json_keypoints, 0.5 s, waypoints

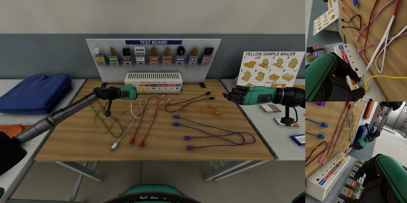R 485 -358 231, 88 30 -38, -34 94 -7, 25, tips 15 19 125, 15 75 126, 6 43 74, -10 40 66, -21 39 59. L 611 126 100, 79 -1 -62, 6 100 5, 2, tips 17 -35 124, 17 -59 125, 6 -45 63, -10 -43 56, -22 -42 51. Base. Head 0 43. Camera 109 2 569, 69 0 -73, 0 -100 0
{"right": {"points": [379.8, -393.8, 276.1, 492.8, -379.3, 232.2, 477.3, -337.2, 229.3], "thumb": [15.2, 19.1, 124.6], "index": [15.2, 75.0, 125.7], "middle": [5.9, 43.2, 74.4], "ring": [-9.8, 40.4, 66.3], "little": [-21.4, 38.6, 59.3]}, "left": {"points": [516.8, 127.6, 174.5, 611.7, 136.8, 100.8, 610.5, 114.8, 99.8], "thumb": [16.6, -34.8, 123.8], "index": [16.7, -59.0, 125.0], "middle": [6.4, -44.8, 63.1], "ring": [-10.2, -43.1, 55.8], "little": [-21.7, -41.7, 51.0]}, "base": [0.0, 0.0, 0.000], "head": [0.000, 0.752]}

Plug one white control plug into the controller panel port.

{"right": {"points": [379.1, -395.8, 275.6, 492.2, -381.4, 231.9, 476.6, -339.0, 229.0], "thumb": [15.2, 19.0, 124.6], "index": [15.3, 75.9, 125.6], "middle": [5.8, 43.3, 73.7], "ring": [-9.8, 40.4, 66.4], "little": [-21.2, 38.6, 59.4]}, "left": {"points": [546.7, 118.4, 159.0, 641.6, 126.7, 85.3, 640.5, 106.8, 84.3], "thumb": [22.1, -67.5, 108.3], "index": [22.6, -25.7, 106.9], "middle": [6.4, -44.9, 63.2], "ring": [-10.4, -43.1, 55.8], "little": [-21.1, -40.8, 51.7]}, "base": [0.0, 0.1, 0.000]}
